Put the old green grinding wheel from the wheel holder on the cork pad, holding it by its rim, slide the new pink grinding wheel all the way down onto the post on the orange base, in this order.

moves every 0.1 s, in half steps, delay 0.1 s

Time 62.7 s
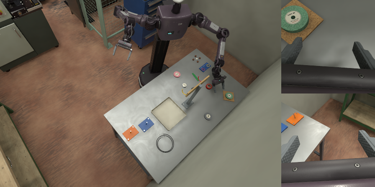C562 R474774472470550419405485526110e465760593 L717869455531567433409500459094e716789569

L396498540500518500500
L397498542500518500500
L399500545500520500500
L401500549501520502500e503494510
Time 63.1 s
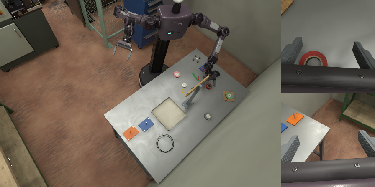C562 R474774472470550419405485526110e465760593 L694869464521567429404500472094e717789574

L402498550499520503500
L401498553498520501500
L404500558500518500500
L407498559500518500500
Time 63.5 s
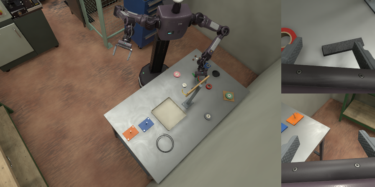C562 R474774472470550419405485526110e465759593 L672869475509567426401500487094e718788577

L408498561500520500500
L408500565500520500500
L411498566498520501500
L410498569498520501500
